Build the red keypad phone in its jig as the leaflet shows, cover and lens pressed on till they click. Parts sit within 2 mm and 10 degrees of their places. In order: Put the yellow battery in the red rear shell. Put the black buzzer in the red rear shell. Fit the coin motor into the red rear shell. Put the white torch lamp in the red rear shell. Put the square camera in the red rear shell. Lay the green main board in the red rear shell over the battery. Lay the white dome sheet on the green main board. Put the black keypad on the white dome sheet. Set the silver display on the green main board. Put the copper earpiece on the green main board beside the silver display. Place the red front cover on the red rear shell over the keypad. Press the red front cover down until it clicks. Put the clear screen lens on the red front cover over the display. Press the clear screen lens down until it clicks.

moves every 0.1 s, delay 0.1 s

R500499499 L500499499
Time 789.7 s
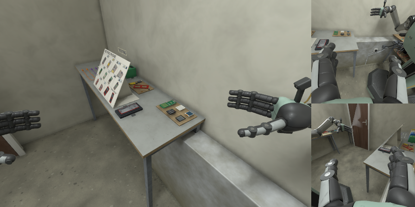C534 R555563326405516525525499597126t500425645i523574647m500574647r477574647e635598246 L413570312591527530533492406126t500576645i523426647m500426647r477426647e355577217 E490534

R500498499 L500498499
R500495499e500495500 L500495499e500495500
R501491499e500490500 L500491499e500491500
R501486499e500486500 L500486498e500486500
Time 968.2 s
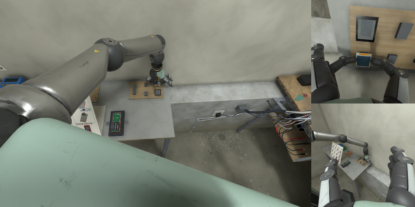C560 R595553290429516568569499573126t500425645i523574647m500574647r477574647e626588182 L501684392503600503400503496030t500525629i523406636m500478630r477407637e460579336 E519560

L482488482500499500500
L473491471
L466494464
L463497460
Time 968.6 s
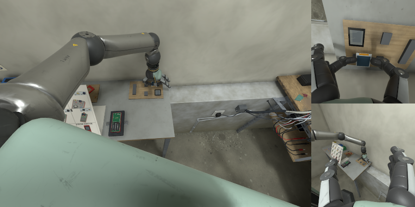C560 R595553290428516568569499573126t500425645i523574647m500574647r477574647e626588181 L494679384502600503400502495030t500525629i523406636m500478630r477407637e442576338 E519560

L462499459
L462500458499499499500e451497488
L463500459
L462500459
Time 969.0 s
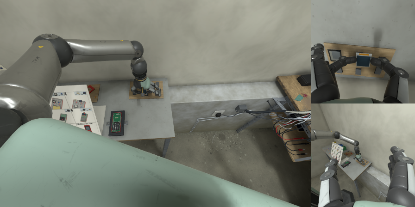C560 R595553290428516568569499573126t500425645i523574647m500574647r477574647e627588182 L478679367503600503400503495030t500525629i523406636m500478630r477407636e418575334 E519560

L463500460
L462501459
L462501460500499500500
L462502459
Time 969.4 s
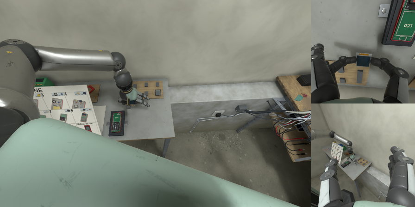C560 R595554290428516568569499573126t500425645i523574647m500574647r477574647e627588182 L462679349503600503400503494030t500525629i523406636m500478630r477407636e398574325 E519560

L465503461e469492476
L470504467499499500500
L477504476
L486503485
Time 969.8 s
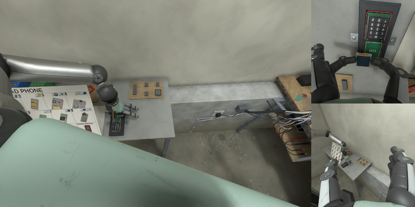C560 R595554291428516568569499573126t500425645i523574647m500574647r477574647e627588182 L447681333503600503400503493030t500525629i523406636m500478630r477407636e384571315 E519560

L494501494
L498500497
hold
hold
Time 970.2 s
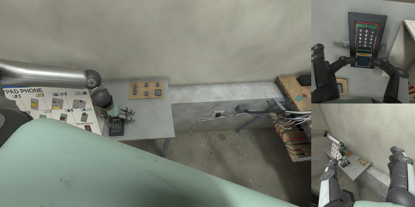C560 R595554291429516568569499573126t500425645i523574647m500574647r477574647e627588182 L443682329503600502400503492030t500525629i523406636m500478630r477407637e381570312 E519560

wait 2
L500500500
L501500500
L501500500
hold
